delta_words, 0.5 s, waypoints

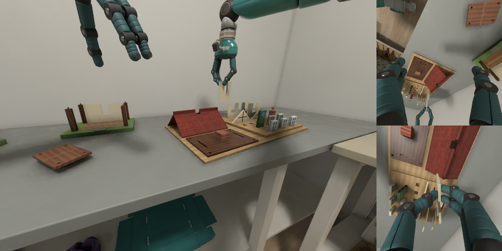R 145 -12 560, -2 100 3, -74 -3 67, 1, tips 0 -9 145, 12 9 146, -12 8 147. L -137 -52 263, 14 97 21, -82 0 57, 126, tips 0 75 145, 12 -74 147, -12 -74 147. Base. Head -46 18. Camera 186, 0 31 95, 100 0 0

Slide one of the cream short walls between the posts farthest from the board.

R left 70 up 13 near 41 ccw 18 close 1t500507497i500496498m500495498 L right 0 B500500500
